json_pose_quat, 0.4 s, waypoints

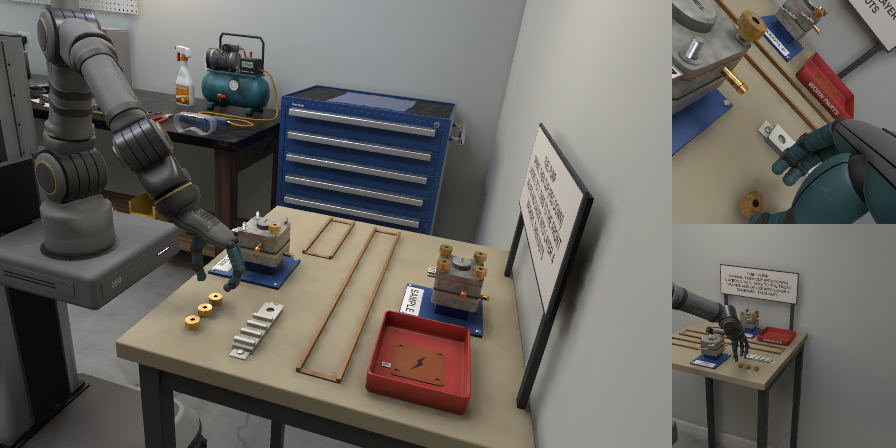R 470 -168 45, -1 0 -100, 100 -2 -1, 35, tips 12 15 104, 18 63 106, 3 63 106. Base. Camera 788 -735 420, -22 89 -39, 96 28 9
{"arm": {"position": [0.470, -0.168, 0.045], "rotation": [0.003, -0.714, -0.701, 0.001], "gripper": 0.035, "thumb": [0.012, 0.015, 0.104], "index": [0.018, 0.063, 0.106], "middle": [0.003, 0.063, 0.106]}, "base": [0.000, 0.000, 0.000]}

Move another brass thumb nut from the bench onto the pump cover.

{"arm": {"position": [0.469, -0.168, 0.035], "rotation": [0.003, -0.707, -0.708, 0.001], "gripper": 0.034, "thumb": [0.012, 0.018, 0.104], "index": [0.018, 0.060, 0.106], "middle": [0.003, 0.060, 0.106]}}
